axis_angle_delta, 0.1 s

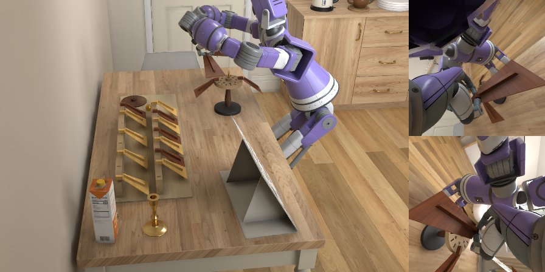R 345 -140 282, 9 56 -82, -97 24 5, 2, tips 18 34 106, 18 57 108, 7 45 63, -10 43 55. L 440 129 375, 10 -40 -91, 97 25 0, 2, tips 18 -34 107, 19 -56 108, 6 -45 62, -10 -43 55. Base. Camera 710 2159 1147, -11 -86 -50, -99 13 1

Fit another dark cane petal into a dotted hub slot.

right position: 0.0 0.0 0.0; gripper: 0.0; thumb: 0.2 1.7 -0.8; index: 0.4 -1.8 -1.5; middle: 0.0 0.0 0.0; ring: 0.0 0.0 0.0
left position: 0.0 0.0 0.0; gripper: 0.0; thumb: 0.2 -1.7 -0.9; index: 0.4 1.8 -1.4; middle: 0.0 0.0 0.0; ring: 0.0 0.1 0.1
base: 0.0 0.0 0.0
